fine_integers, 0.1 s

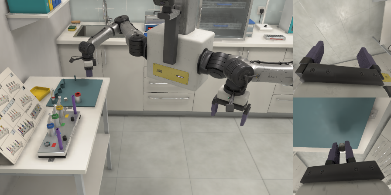R 114 -560 79, 0 0 -100, -69 -72 0, 18. L 399 398 303, 0 0 -100, 0 -100 0, 94. Base. Camera 1210 562 851, -72 -45 -53, -54 84 2
11406,-56020,7922,29099,-11744,44,1850,39897,39776,30289,31416,-9,-1,9400,0,0,0

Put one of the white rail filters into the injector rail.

12384,-55599,13322,29118,-11738,-1,50,39909,39777,30306,31419,-7,-1,9400,3,-8,4
